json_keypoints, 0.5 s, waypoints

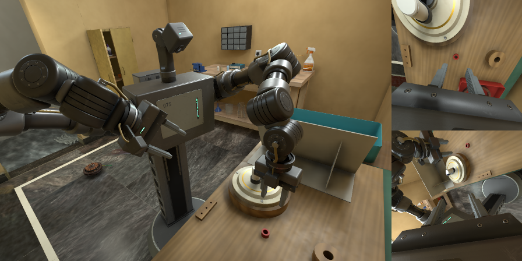R 411 -187 382, 0 71 -71, 0 -71 -71, 56. L 571 29 179, 0 1 -100, 98 21 0, 44. Base. Camera 783 -356 634, -74 47 -48, 57 82 -7
{"right": {"points": [410.7, -272.1, 466.8, 410.4, -160.5, 408.5, 410.7, -214.5, 354.8]}, "left": {"points": [570.8, 28.1, 299.3, 601.7, 35.9, 179.3, 539.6, 22.3, 179.3]}, "base": [0.0, 0.0, 0.000]}

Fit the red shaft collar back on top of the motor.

{"right": {"points": [410.7, -271.0, 466.8, 410.4, -159.4, 408.4, 410.6, -213.5, 354.8]}, "left": {"points": [574.9, 13.7, 160.8, 605.7, 22.6, 40.9, 544.8, 4.6, 40.7]}}
